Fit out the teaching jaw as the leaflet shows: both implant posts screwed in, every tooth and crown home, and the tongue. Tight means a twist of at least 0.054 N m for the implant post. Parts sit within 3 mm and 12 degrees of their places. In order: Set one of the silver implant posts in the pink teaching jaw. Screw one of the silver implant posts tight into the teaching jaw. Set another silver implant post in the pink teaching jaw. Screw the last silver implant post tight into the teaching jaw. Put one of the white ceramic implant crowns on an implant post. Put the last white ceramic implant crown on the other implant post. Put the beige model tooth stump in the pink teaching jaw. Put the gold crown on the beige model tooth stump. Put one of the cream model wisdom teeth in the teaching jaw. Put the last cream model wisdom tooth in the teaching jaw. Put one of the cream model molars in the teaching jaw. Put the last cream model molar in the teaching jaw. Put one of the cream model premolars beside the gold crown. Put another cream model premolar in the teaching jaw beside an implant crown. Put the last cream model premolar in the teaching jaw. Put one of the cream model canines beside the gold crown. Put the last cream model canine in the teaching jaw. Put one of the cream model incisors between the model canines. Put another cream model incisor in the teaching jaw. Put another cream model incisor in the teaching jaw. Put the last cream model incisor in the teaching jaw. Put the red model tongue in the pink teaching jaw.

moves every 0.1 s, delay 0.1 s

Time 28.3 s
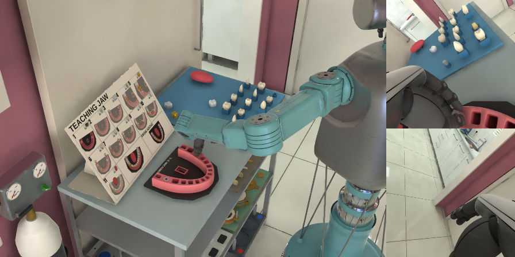C539 R682716682500600500469500595096t515488623i521606624m504606625e754702654 L505768552500600500473500404004t517463623i524444624m506444624e545694486

L500500502500554500500
L500500502500554500500
L500500502499554500500
L500500502499554500500
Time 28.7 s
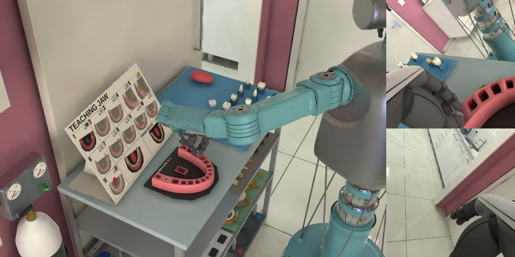C539 R682716682500600500469500595096t515488623i521606624m504606625e754702654 L505768552500600501413500450005t516464624i523445624m506444624e533697502

L501500502499551500500
L501500502499544500500
L501500502499532500500
L501500502499517500500
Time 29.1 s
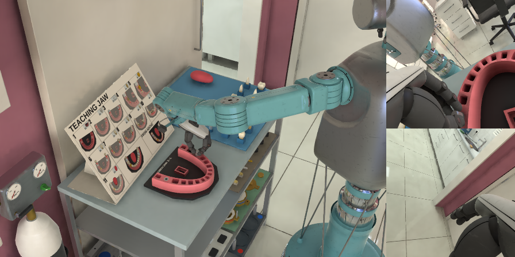C539 R682716682500600500469500595096t515488623i521606624m504606625e754702654 L505768552500600501402500519005t516464624i523445624m506444624e528699514

hold
hold
L501500501500498500500t497486495i499504498m500506497
L502500501500493500500t498494498i500502499m500502499
